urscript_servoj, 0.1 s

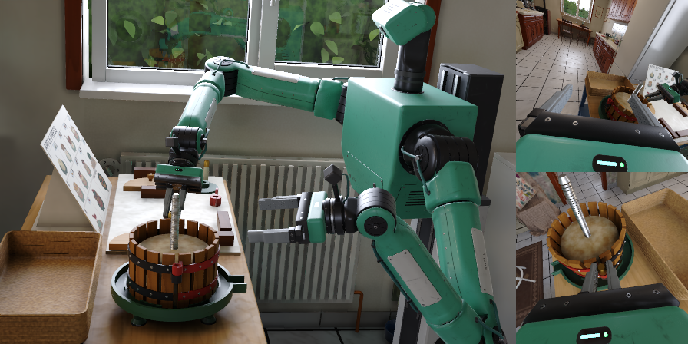R joints 97 30 -108 99 -83 24 -4, 638 39 172, 27 72 -64, 93 -36 0, 16. L joints 4 42 31 127 -105 64 -4, 539 417 313, 88 -42 -20, -40 -91 13, 110. Torso joints 586. Base. Camera 889 1539 801, -27 -91 -32, -96 26 7
servoj([1.6981, 0.5246, -1.8927, 1.7303, -1.4422, 0.4220, -0.0698]) # right
rq_move(217) # right
servoj([0.0750, 0.7298, 0.5422, 2.2211, -1.8278, 1.1117, -0.0774]) # left
rq_move(0) # left
set_torso([0.586])
set_base([0.000, 0.000, 0.0000])

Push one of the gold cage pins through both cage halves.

servoj([1.6959, 0.5256, -1.8941, 1.7305, -1.4432, 0.4216, -0.0710]) # right
rq_move(166) # right
set_base([0.000, 0.000, 0.0004])
